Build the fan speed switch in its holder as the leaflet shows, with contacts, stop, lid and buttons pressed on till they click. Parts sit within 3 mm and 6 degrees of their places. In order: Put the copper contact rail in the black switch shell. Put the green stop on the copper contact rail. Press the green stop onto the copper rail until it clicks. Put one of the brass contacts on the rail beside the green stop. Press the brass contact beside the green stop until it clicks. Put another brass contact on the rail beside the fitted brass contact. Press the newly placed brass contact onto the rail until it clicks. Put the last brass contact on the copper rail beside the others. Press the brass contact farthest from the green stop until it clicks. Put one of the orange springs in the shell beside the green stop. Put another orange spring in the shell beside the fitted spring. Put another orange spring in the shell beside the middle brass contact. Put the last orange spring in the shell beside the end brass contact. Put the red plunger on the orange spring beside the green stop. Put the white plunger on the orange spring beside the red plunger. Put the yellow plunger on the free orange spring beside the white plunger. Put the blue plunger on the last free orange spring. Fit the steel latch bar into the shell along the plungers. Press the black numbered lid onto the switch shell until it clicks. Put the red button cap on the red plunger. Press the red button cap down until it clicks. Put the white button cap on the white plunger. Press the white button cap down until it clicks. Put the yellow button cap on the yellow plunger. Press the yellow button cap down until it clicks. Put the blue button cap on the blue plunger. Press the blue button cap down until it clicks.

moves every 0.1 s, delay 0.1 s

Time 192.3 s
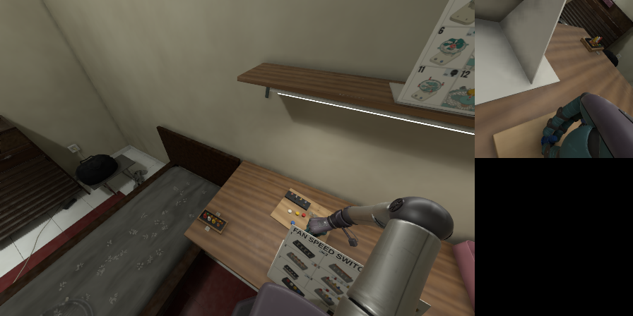C544 R599718332501600500400501504006t515536625i524556626m506557626r490540566l479539560e607591294

R500500499t501508497i499497498m500498498r500500498l500501498
R500499499t501510497r500500497l500500497
R500497499i499495498m500496498r500500497
R500491499m500495498r500500497l501500498
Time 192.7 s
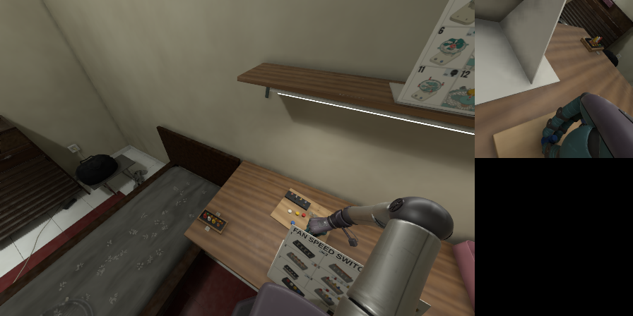C544 R599718332501600500400501504005t515537624i524556626m506557625r490540564l479539558e607591294

R500483499r500500497l501501498
R499472503500502500500
R498462508500506500500r500500497l500500498
R496454519500512500500e485468494
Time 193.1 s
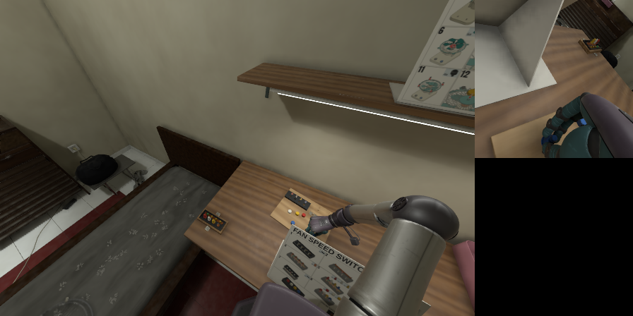C544 R599714332501600500400501504004t515537625i524555626m507556625r490540561l479540555e606587293

R494449534500516500500r500501498l500501498
R489451548500520500500
R483457559500521500500
R472466561500522501500r499501499l500501499
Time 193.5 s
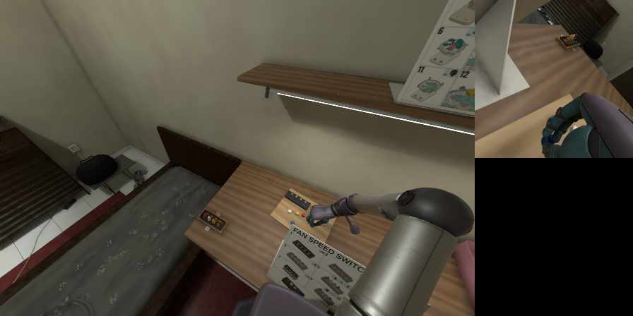C544 R598698342501600500402501520004t515537625i524555626m507556625r490541558l479541553e601577292

R458476558500523501500
R444486550501523500500e468490515
R433496539501523500500e466489515
R427503529501523500500
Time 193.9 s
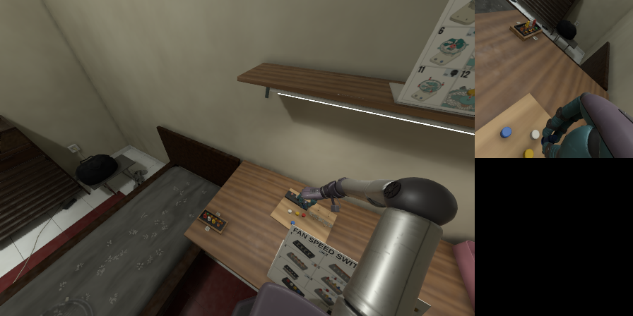C544 R586689362500600499410501545004t515537625i524555626m507556625r490542558l478542552e592573296

R424509521500523500500
R423513515500523500500
R422515510501523500500
R421516505501523499500
